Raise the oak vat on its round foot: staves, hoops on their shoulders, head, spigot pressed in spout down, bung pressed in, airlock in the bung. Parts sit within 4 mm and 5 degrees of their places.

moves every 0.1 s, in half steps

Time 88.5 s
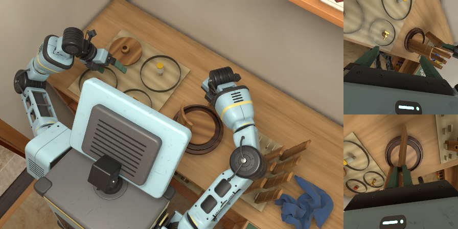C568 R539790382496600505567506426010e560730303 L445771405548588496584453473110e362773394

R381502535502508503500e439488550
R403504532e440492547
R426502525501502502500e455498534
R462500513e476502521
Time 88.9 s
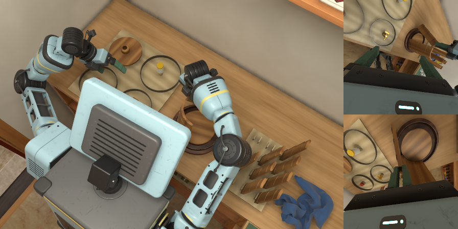C568 R519791388495600505565507424010e548729312 L445771405548588496584453473110e362774394

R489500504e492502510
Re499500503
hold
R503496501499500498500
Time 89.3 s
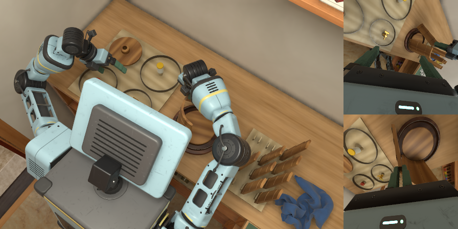C568 R519791388494600505565507424010e547729313 L445771405548588496584453473110e362773394

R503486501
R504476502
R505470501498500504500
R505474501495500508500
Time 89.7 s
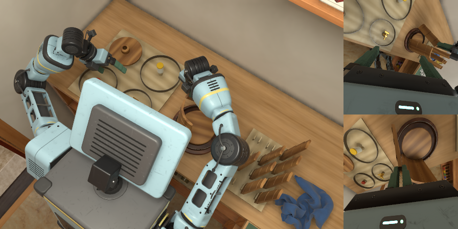C568 R520786389493600503564507424010e546728313 L445771405548588496584453473110e362773394

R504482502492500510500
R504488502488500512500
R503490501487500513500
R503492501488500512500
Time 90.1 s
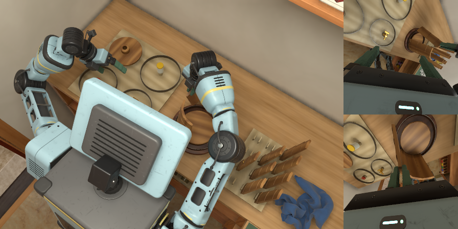C568 R520783389484599494564506423010e544731316 L445771405548588496584453473110e362774394

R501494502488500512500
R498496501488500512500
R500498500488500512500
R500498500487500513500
